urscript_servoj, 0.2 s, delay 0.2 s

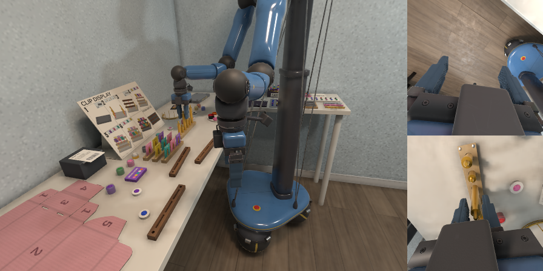R joints -36 23 74 0 -97 -34, 480 76 94, 0 0 -100, 94 -34 0, 27. L joints 64 27 77 0 -104 -64, 307 677 146, 0 0 -100, 0 -100 0, 94. Torso joints 773. Base. Camera 373 1142 473, 1 -90 -43, -100 3 -7
servoj([-0.6296, 0.3976, 1.2906, 0.0004, -1.6866, -0.5924]) # right
rq_move(183) # right
servoj([1.1135, 0.4692, 1.3410, -0.0002, -1.8103, -1.1135]) # left
rq_move(0) # left
set_torso([0.773])
set_base([0.000, 0.000, 0.0000])

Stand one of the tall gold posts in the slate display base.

servoj([-0.6295, 0.3986, 1.2883, 0.0003, -1.6854, -0.5925]) # right
rq_move(237) # right
